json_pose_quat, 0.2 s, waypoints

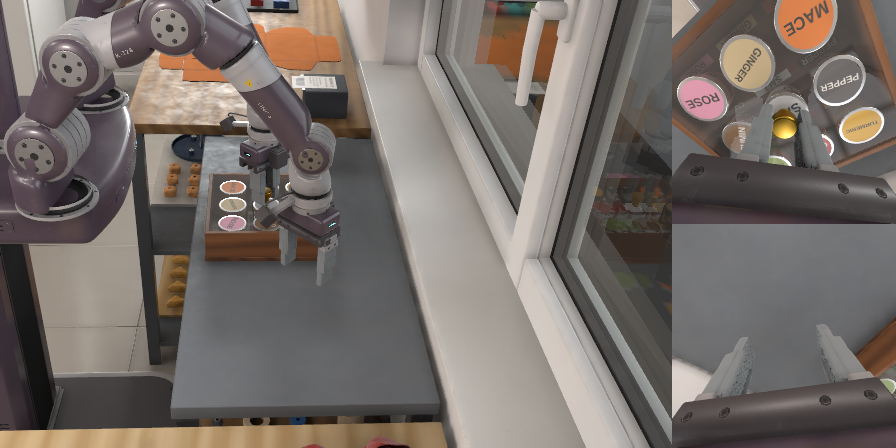R 468 -257 118, -1 1 -100, -70 71 1, 70. L 404 31 84, 0 0 -100, 71 71 0, 27. Base. Camera 376 -1296 893, 11 83 -55, 99 -9 6
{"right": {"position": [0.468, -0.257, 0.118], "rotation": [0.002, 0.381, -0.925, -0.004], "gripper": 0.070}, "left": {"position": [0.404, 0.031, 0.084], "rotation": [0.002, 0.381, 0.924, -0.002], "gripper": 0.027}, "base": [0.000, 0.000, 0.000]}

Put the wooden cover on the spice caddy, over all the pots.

{"left": {"rotation": [0.001, 0.381, 0.924, -0.002], "gripper": 0.067}}
